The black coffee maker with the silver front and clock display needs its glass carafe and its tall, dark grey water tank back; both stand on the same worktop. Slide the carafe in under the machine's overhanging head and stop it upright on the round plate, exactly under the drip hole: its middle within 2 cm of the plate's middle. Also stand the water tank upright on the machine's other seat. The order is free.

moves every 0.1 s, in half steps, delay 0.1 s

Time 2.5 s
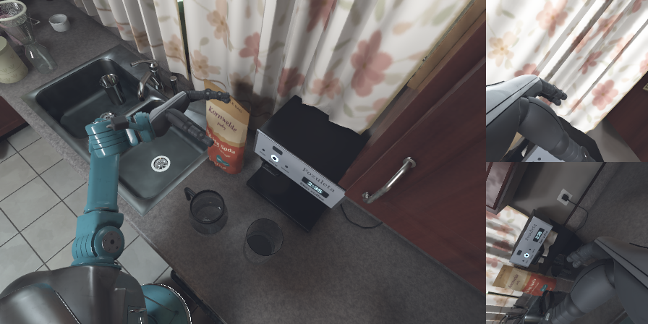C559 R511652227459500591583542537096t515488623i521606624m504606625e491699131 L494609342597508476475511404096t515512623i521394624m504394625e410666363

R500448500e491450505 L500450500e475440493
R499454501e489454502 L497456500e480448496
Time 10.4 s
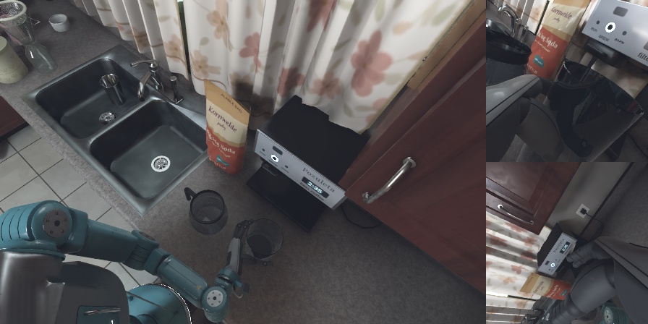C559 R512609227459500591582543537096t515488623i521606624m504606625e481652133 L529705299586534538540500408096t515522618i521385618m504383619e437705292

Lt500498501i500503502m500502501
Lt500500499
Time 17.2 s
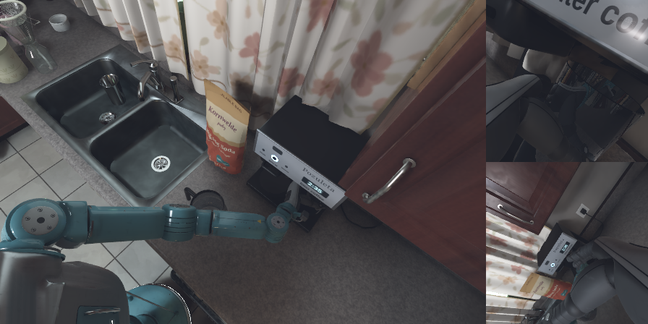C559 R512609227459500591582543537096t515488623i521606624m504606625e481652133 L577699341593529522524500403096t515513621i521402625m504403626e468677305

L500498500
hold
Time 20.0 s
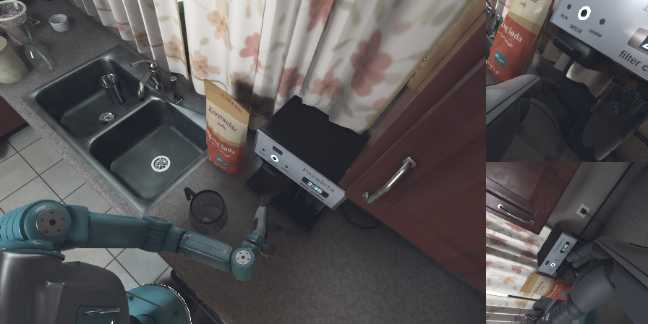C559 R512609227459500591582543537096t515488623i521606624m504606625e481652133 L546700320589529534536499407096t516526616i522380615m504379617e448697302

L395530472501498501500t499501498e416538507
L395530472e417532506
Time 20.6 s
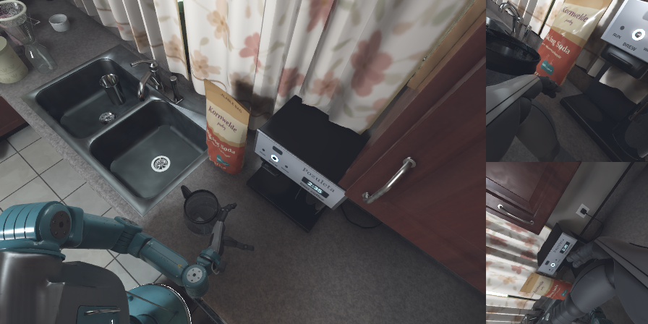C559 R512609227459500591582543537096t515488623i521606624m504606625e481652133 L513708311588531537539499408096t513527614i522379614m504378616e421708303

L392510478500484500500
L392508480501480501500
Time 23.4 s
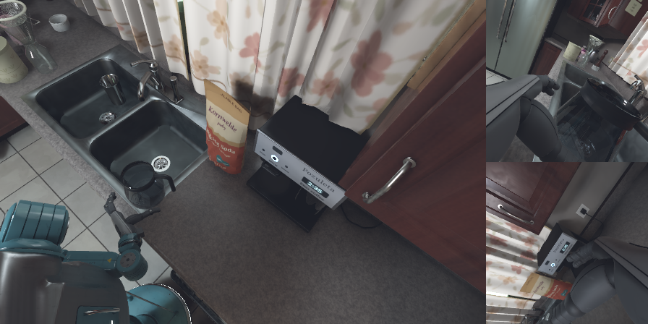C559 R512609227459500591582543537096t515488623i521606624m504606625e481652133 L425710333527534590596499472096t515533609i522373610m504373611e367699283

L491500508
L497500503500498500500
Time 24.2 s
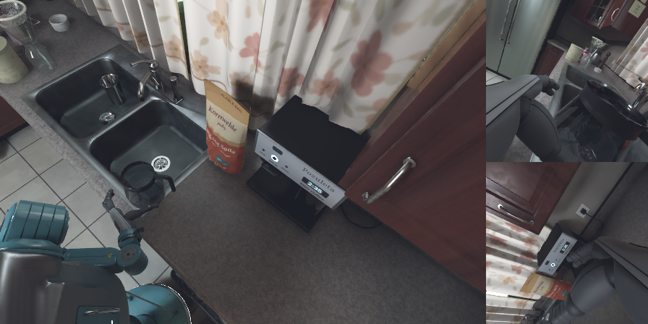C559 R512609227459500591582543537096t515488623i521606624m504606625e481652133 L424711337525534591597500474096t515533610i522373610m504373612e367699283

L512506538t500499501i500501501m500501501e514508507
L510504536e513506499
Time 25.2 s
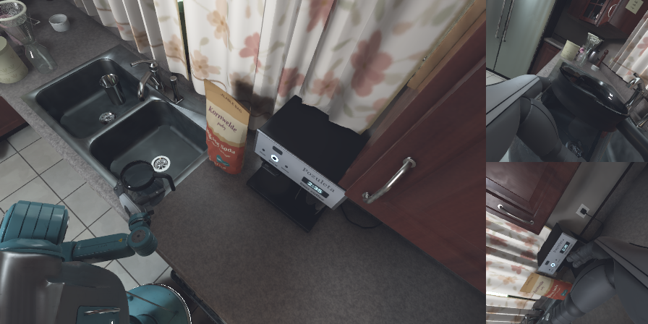C559 R512609227459500591582543537096t515488623i521606624m504606625e481652133 L428712349525534591596500474096t515525615i521382616m504378614e372702285

L500500506t500496502i500504502
L498500510m500503502
L497500508
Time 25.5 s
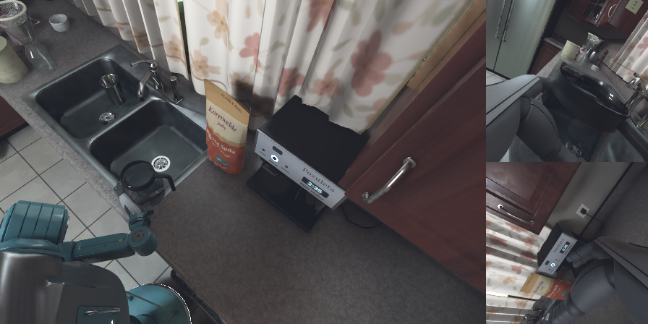C559 R512609227459500591582543537096t515488623i521606624m504606625e481652133 L428712349525534591596500474096t515523616i521383617m504380616e372702286

Lm500502501
Li500502501
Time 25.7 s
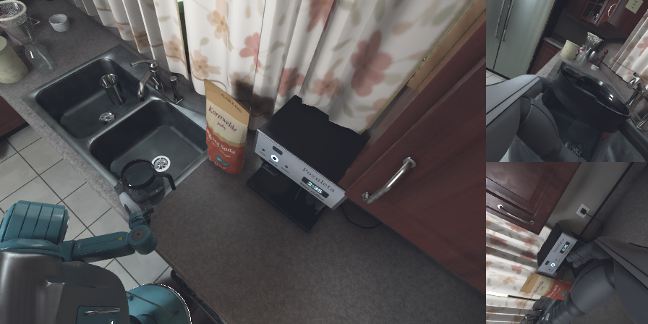C559 R512609227459500591582543537096t515488623i521606624m504606625e481652133 L428712350525534591596500474096t515522617i521384617m504381617e371702286

L500500500m500501501
Lt500499501i500502502m500501501
Lt500498501i500502502
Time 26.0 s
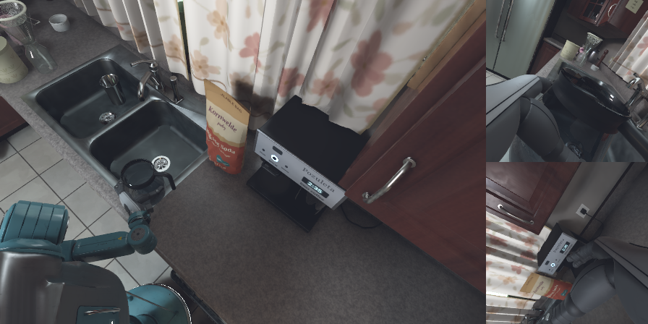C559 R512609227459500591582543537096t515488623i521606624m504606625e481652133 L427712350525534591596500474096t515521617i521385618m504382617e371702286

Li500503502m500502501
Lt500497501i500504502
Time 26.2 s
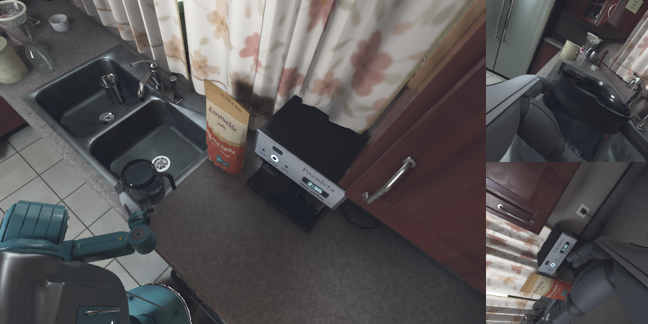C559 R512609227459500591582543537096t515488623i521606624m504606625e481652133 L427712350525534591596500474096t515521618i521385619m504383618e371702286

Lm500502502
Lt500496502i499504502m500502502
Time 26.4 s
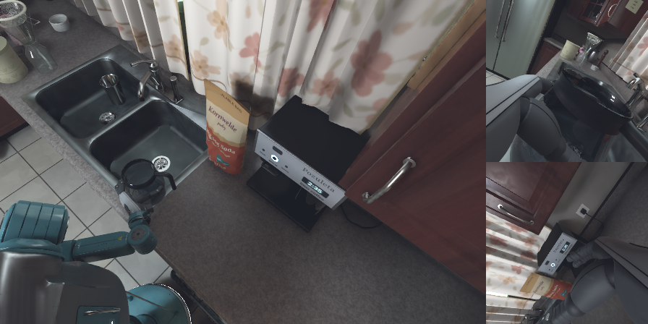C559 R512609227459500591582543537096t515488623i521606624m504606625e481652133 L427712350525534591596500474096t515520618i522387619m504384619e371702286

Lt500494502i499505502m500503501
Lt500493503i499506502m500503501
Lt500491503i500506502m500503501
Lt500491503i500506502m500503501
Lt500489503
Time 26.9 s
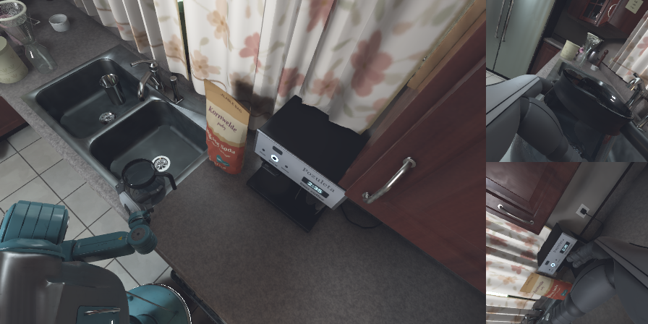C559 R512609227459500591582543537096t515488623i521606624m504606625e481652133 L428712350525534591596500474096t515519619i522388620m504386620e371702286

Lt500489504i499507503m500504501
Lt499488504i499509504m500505502
hold
Lt499485504i499511504m500507502
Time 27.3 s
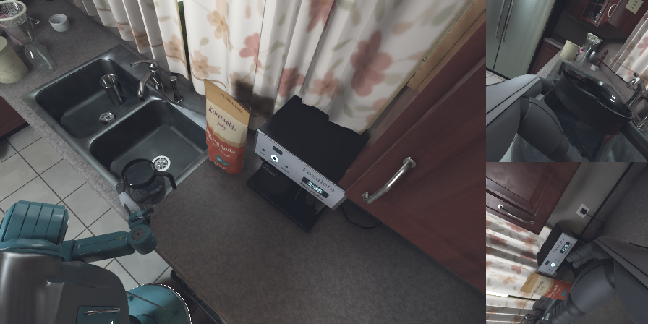C559 R512609227459500591582543537096t515488623i521606624m504606625e481652133 L427712350525534591596500474096t515519619i521388620m504386620e371702286

Lt500483505i499512504
Lt500481505
hold
Lt499479505i499513504m500507502
L501498499
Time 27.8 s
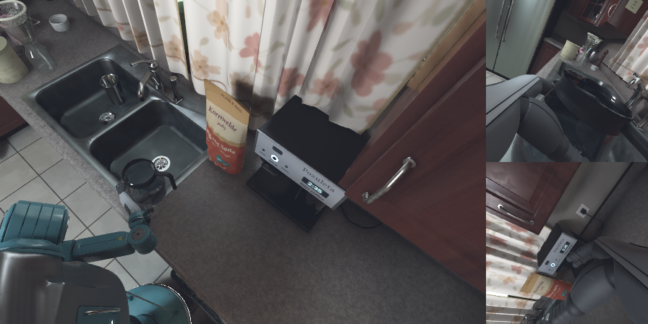C559 R512609227459500591582543537096t515488623i521606624m504606625e481652133 L428712350525534591596500474096t516518619i521389621m504387621e371702286

L510482499t499478505i499514504m500508502
L524464497500502500500t500477505i499515505m500509502
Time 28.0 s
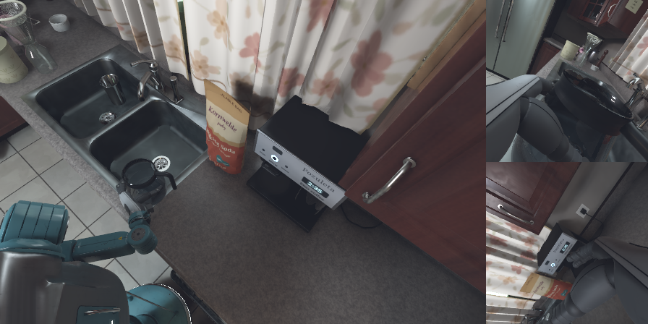C559 R512609227459500591582543537096t515488623i521606624m504606625e481652133 L428711350525534591596500474096t514518619i521388621m504386621e371702286

L553460493501504499500t502476505i500516505m500510502
L579468489501506499500t504475505e576530513
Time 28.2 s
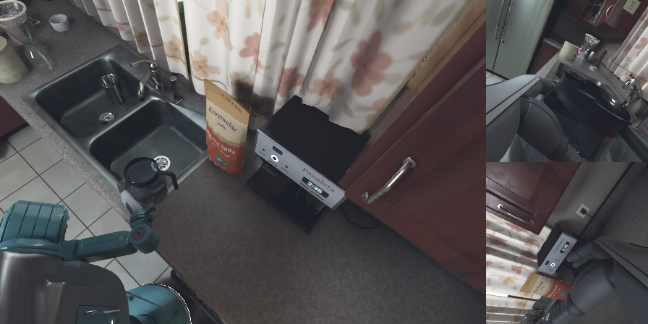C559 R512609228459500591582543537096t515488623i521606624m504606625e481652133 L431707350526534590596500473096t513518619i521388621m504386621e374703286

L598474491503506500500e594532516
L608480490504508499500t504473505i499518505m501511502e600526513
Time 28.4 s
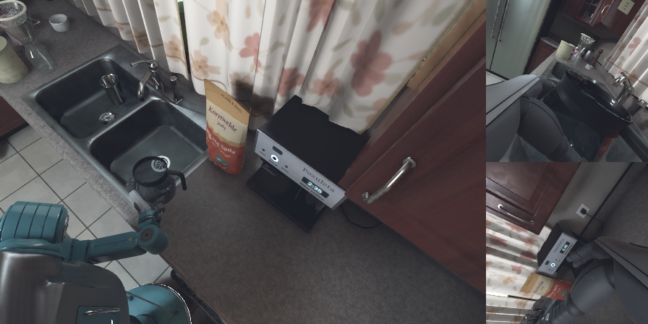C559 R512609227459500591582543537096t515488623i521606624m504606625e481652133 L441704349527534590596500471096t513517620i521389621m504386621e382707287

L611484487503512497500e596518509
L610486486501516499500t503471505i499519505m501512502e588510505
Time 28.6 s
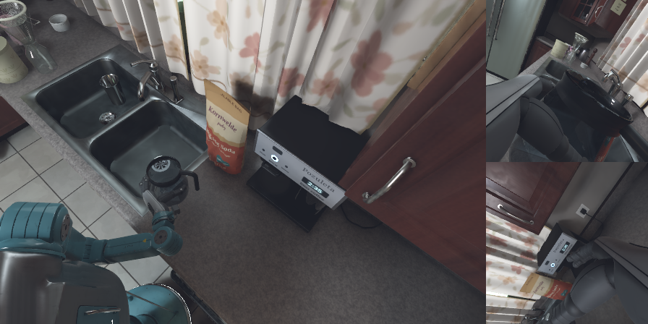C559 R512609228459500591582543537096t515488623i521606624m504606625e481652133 L452703348530533590595500468096t514517620i521389621m504386621e393710289

L610488486502520499500e578504506
L610492486501524499500e568500507
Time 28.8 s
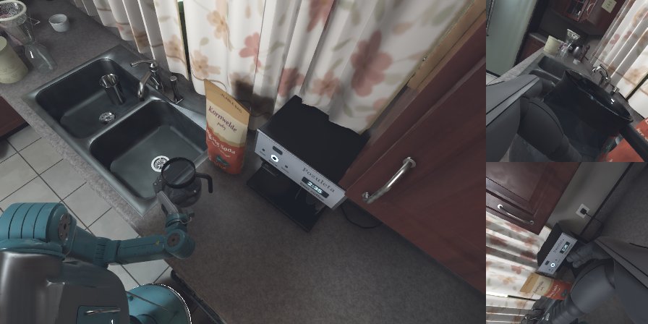C559 R512609227459500591582543537096t515488623i521606624m504606625e481652133 L464701346535532588593500463096t515517620i521389621m504386621e402711290

L609498484501530499500e558498508
L606500484499532499500e548496509
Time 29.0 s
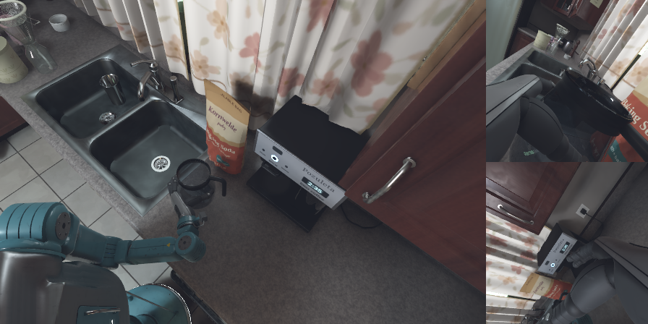C559 R512609228459500591582543537096t515488623i521606624m504606625e481652133 L477701344543531585589500455096t515516620i521388621m504386621e410711290

L600502484499534499500
L593502485499534499500i499520505m500514502
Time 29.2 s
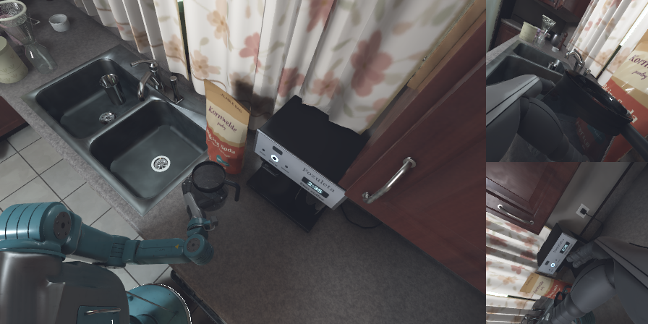C559 R512609227459500591582543537096t515488623i521606624m504606625e481652133 L488701343553531579583500445096t515516621i521388620m504385621e416710291

L579504487499530499500
L567504489500526500500
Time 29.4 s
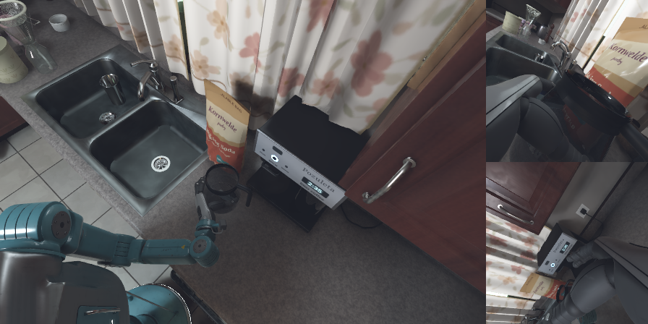C559 R512609228459500591582543537096t515488623i521606624m504606625e481652133 L498701341562531572576500435096t515516621i521388620m504385621e420710292

L550502490500520500500
L537500494499516499500
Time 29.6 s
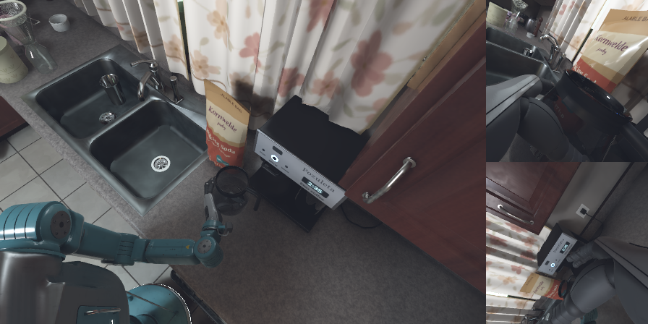C559 R512609227459500591582543537096t515488623i521606624m504606625e481652133 L505702340567531567570501429096t515516621i521388620m503385621e422709293

L519500497t501473504m501514503
hold
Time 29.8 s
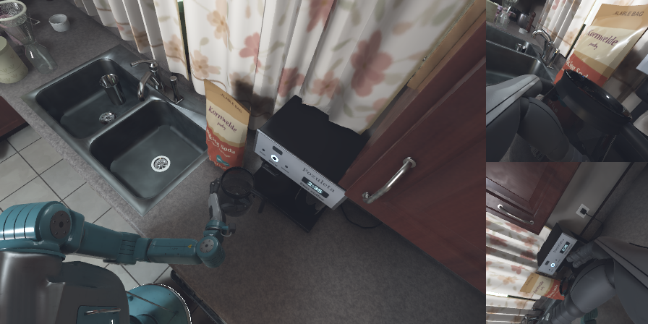C559 R512609228459500591582543537096t515488623i521606624m504606625e481652133 L509701339571531563567500426096t515516621i521388620m503385620e424709293

L499500499
hold
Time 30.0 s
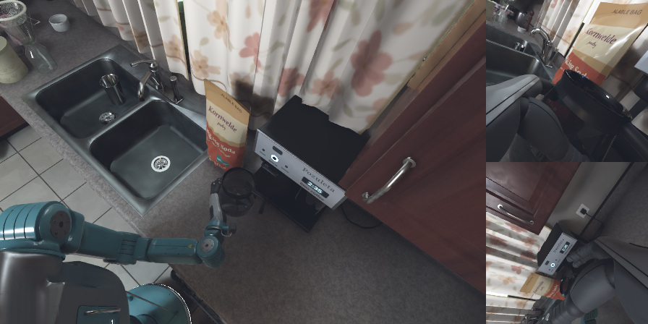C559 R512609228459500591582543537096t515488623i521606624m504606625e481652133 L509702339571531563567500425096t515516621i521388620m503385621e424709293

L501498501500502500500e499500511
L513500512501508499500e499498533
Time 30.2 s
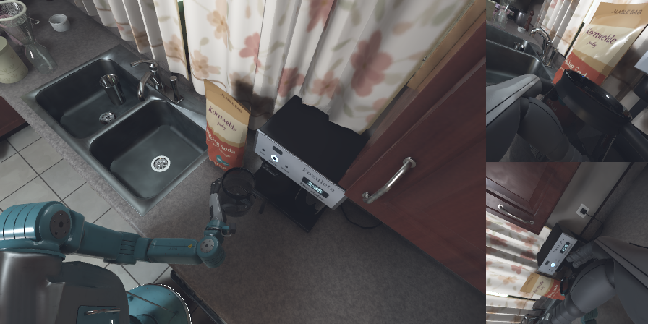C559 R512609227459500591582543537096t515488623i521606624m504606625e481652133 L509702339571531563566500425096t515516621i521388620m503385621e424709293

L528500523504516499500e500494543
L542500535506522498500e500492545
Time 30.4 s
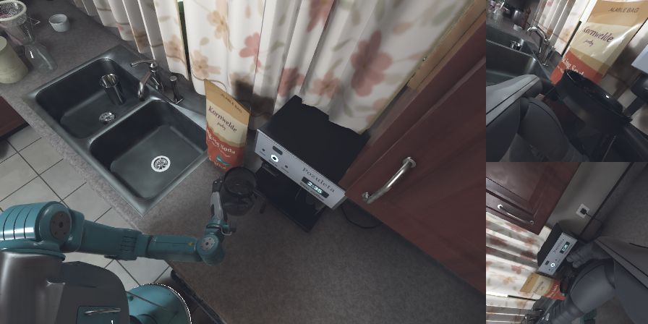C559 R512609227459500591582543537096t515488623i521606624m504606625e481652133 L511702340574531560563500423096t515516621i521388620m503385621e424709296

L550500541506528498500e500490551
L555500545507530496500t500474504i499521506m501515503
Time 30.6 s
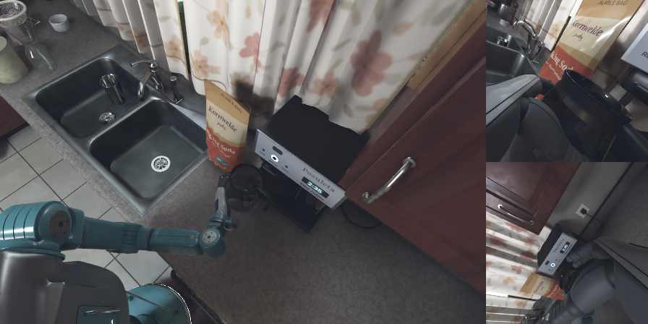C559 R512609228459500591582543537096t515488623i521606624m504606625e481652133 L516702344579529554556502417096t515516621i521388620m504385621e424708301

L558500548507530496500
L557500546504526499500
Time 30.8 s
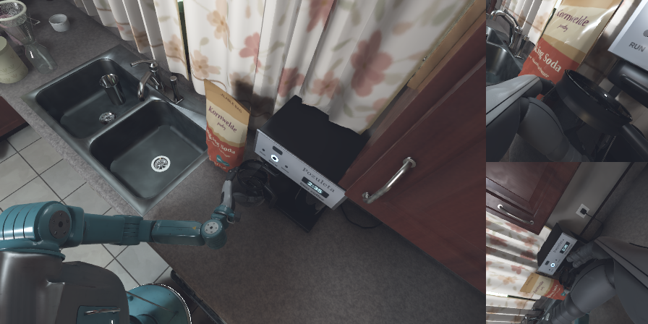C559 R512609228459500591582543537096t515488623i521606624m504606625e481652133 L523702349585527546547503412096t515516621i521388620m504385621e424707307

L552500544501522499500
L550500541501520499500
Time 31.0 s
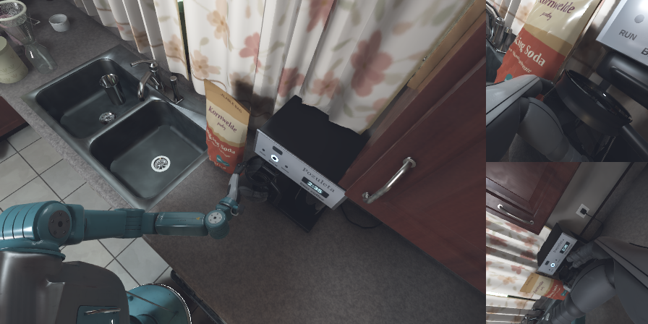C559 R512609228459500591582543537096t515488623i521606624m504606625e481652133 L529703353589526539539505408096t514516621i521388620m504385621e425705312

L550500541501518499500
L549500540501516499500e528476534
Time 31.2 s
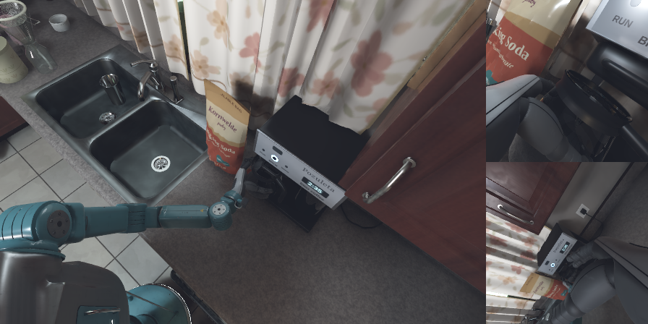C559 R512609227459500591582543537096t515488623i521606624m504606625e481652133 L534703358591525532532505405096t514516621i521388620m504385621e427703316

L546500537500514500500e528476531
L538502531500510500500
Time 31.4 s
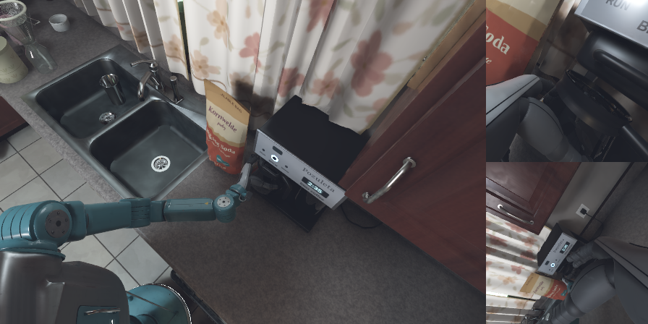C559 R512609228459500591582543537096t515488623i521606624m504606625e481652133 L540703362593525527527506404096t514516621i521388620m504385621e430700319

L528504523500508500500
L515510514
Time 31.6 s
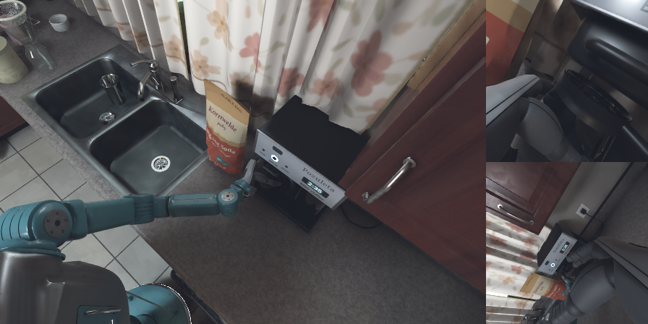C559 R512609228459500591582543537096t515488623i521606624m504606625e481652133 L544704365594525524524506403096t514516621i521388620m504385621e433698321

L504512504t502475504m501516503
L501508499
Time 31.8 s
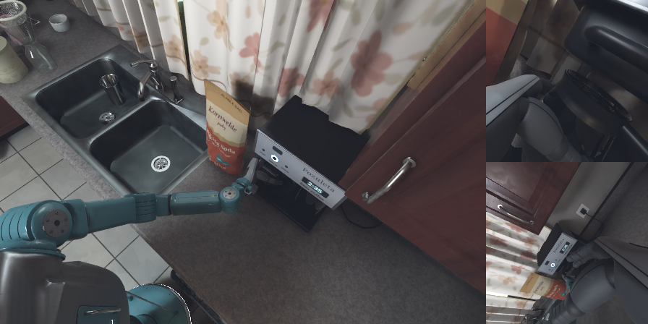C559 R512609228459500591582543537096t515488623i521606624m504606625e481652133 L545705366594525523522506403096t514516621i521388620m504385621e434697322

hold
L500502500
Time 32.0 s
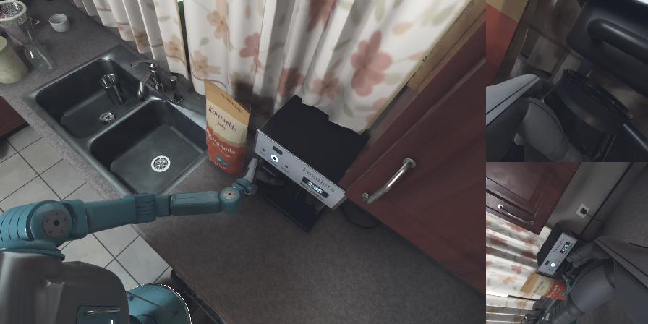C559 R512609227459500591582543537096t515488623i521606624m504606625e481652133 L545705366594525523522505403096t516516621i521388620m504386621e434697322

hold
L500504500t499481504i499516505m500512503
Lt500494502i499505502m500504501
L500502500t499500500i500499500m500499500
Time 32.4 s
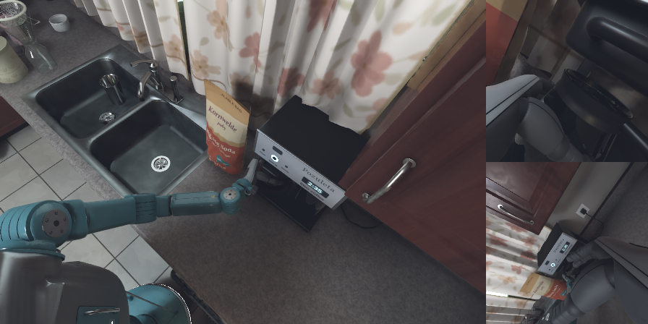C559 R512609227459500591582543537096t515488623i521606624m504606625e481652133 L545705366594525523522506403096t517517620i521388620m504386621e435697322

Lt499501499i500499499m500498499
Lt499500499i500498498m500498498
Lt499501499i499498499m500497498
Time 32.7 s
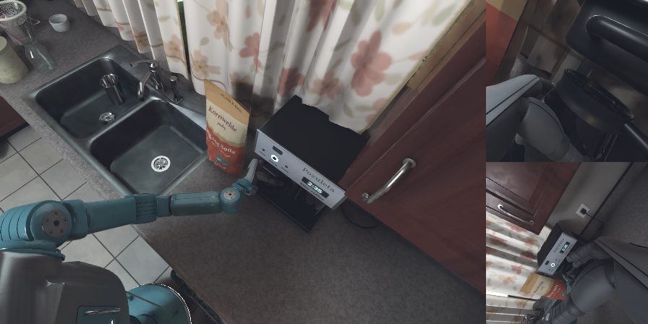C559 R512609227459500591582543537096t515488623i521606624m504606625e481652133 L545706366594525523522506403096t517519619i522386620m504384621e435697321

Lt499504498i499494496m500495496
Lt498508495
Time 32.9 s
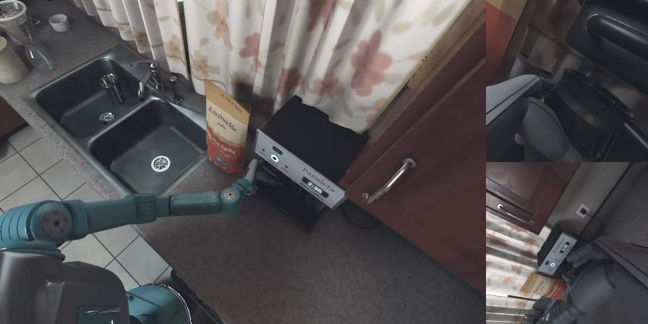C559 R512609227459500591582543537096t515488623i521606624m504606625e481652133 L545706366594525523522506403096t517519619i522385618m504383619e435697321

Lt499507496m500498498
Lt498503498i500499499
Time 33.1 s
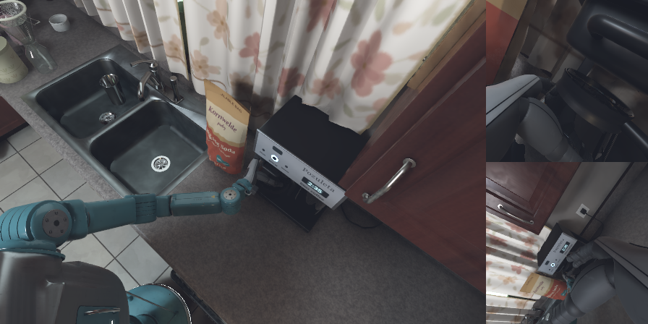C559 R512609227459500591582543537096t515488623i521606624m504606625e481652133 L545706366594525523522505403096t516523617i521381616m504380617e435697321

L496500498t500500499
L482498489500496500500
